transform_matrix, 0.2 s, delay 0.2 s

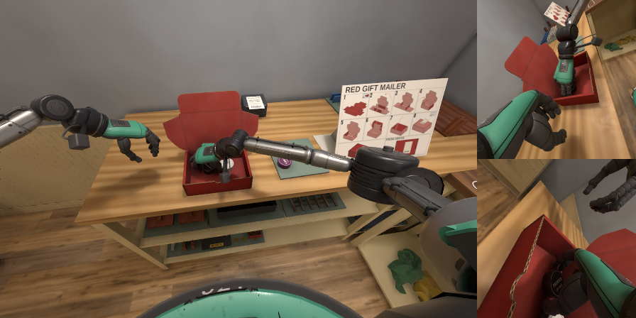R 523 39 21, 30 -1 -95, 27 96 8, 66, tips 15 5 124, 24 85 125, 6 86 126, -10 41 66, -21 39 60. L 487 210 155, 1 0 -100, -48 88 -1, 30, tips 15 -24 124, 21 -69 125, 4 -69 125, -12 -70 121, -28 -72 110. Base. Head -9 47. Camera 89 -12 545, 66 -10 -75, -15 -99 0
right matrix: -0.916 0.271 0.297 0.523 0.282 0.959 -0.007 0.039 -0.286 0.078 -0.955 0.021; gripper: 0.066; thumb: 0.015 0.005 0.124; index: 0.024 0.085 0.125; middle: 0.006 0.086 0.126; ring: -0.010 0.041 0.066; little: -0.021 0.039 0.060
left matrix: -0.877 -0.481 0.010 0.487 -0.481 0.877 -0.002 0.210 -0.008 -0.007 -1.000 0.155; gripper: 0.030; thumb: 0.015 -0.024 0.124; index: 0.021 -0.069 0.125; middle: 0.004 -0.069 0.125; ring: -0.012 -0.070 0.121; little: -0.028 -0.072 0.110
base: 0.000 0.000 0.000
head: -0.151 0.821

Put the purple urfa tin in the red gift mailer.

right matrix: -0.926 0.270 0.264 0.504 0.282 0.959 0.008 0.040 -0.251 0.082 -0.964 0.082; gripper: 0.063; thumb: 0.015 0.008 0.124; middle: 0.006 0.085 0.126
left ring: -0.012 -0.070 0.122
